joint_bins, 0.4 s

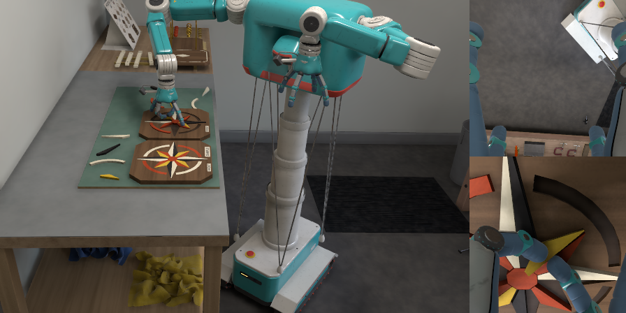R joints 54 76 -80 115 73 -65 -121, 365 -364 31, 0 -1 -100, -100 8 -1, 5, tips 0 -10 110, 85 0 117, 0 9 110, -86 0 116. L joints 79 58 -54 113 -81 103 -18, 404 207 293, 0 0 -100, 0 -100 0, 126, tips 0 73 123, 73 0 123, 0 -73 123, -73 0 123. Torso joints 541. Base. Camera 1548 732 793, -73 -47 -50, -57 82 5

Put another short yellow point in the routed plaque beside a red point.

127 126 127 126 126 129 128 2 128 128 128 128 128 128 128 127 128 128 128 128 128 128 128 127 128 128 128 255 128 128 128 128 128 128 128 128 128 128 128 128 128 128 128 128
